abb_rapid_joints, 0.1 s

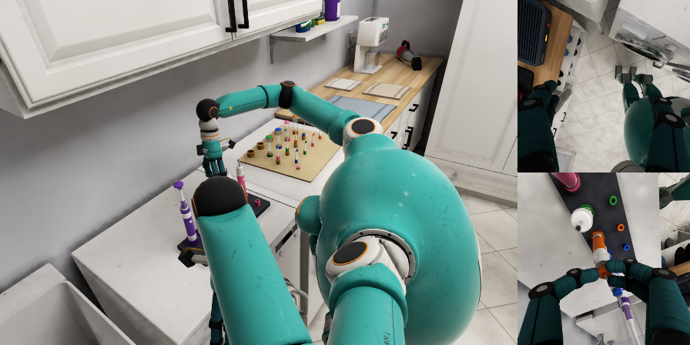R joints 99 65 -70 96 -74 85 95, 498 -163 183, 1 20 -98, -75 65 12, 8, tips 0 -14 130, 12 10 130, -12 12 131. L joints 70 112 -20 136 -49 100 -34, 246 312 277, 0 1 -100, 0 -100 -1, 126, tips 0 75 145, 12 -74 147, -12 -74 147. Torso joints 465. Base. Camera 94 605 772, 25 -79 -55, -96 -26 -7
T_ROB_R: MoveAbsJ [99.1,64.6,-69.8,95.9,-73.7,85.2,95.3], vmax, fine, tool0;
T_ROB_R: g_MoveTo 7.8;
T_ROB_R: Set_thumb [0.0,-14.3,129.6];
T_ROB_R: Set_index [11.5,9.6,130.1];
T_ROB_R: Set_middle [-11.5,11.7,130.7];
T_ROB_L: MoveAbsJ [69.8,112.0,-19.9,135.8,-49.4,99.9,-34.2], vmax, fine, tool0;
T_ROB_L: g_MoveTo 126.1;
T_ROB_L: Set_thumb [0.0,75.1,145.4];
T_ROB_L: Set_index [11.5,-74.1,146.5];
T_ROB_L: Set_middle [-11.5,-74.1,146.5];
Set_torso [465.1];
Set_base [0.0,0.0,0.0];

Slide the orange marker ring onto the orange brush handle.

T_ROB_R: MoveAbsJ [98.1,64.5,-70.1,96.3,-74.5,84.2,95.3], vmax, fine, tool0;
T_ROB_R: g_MoveTo 0.0;
T_ROB_R: Set_thumb [0.0,-12.1,129.0];
T_ROB_R: Set_index [11.5,8.5,129.4];
T_ROB_R: Set_middle [-11.5,7.7,128.1];
Set_base [-0.1,-0.1,0.0];
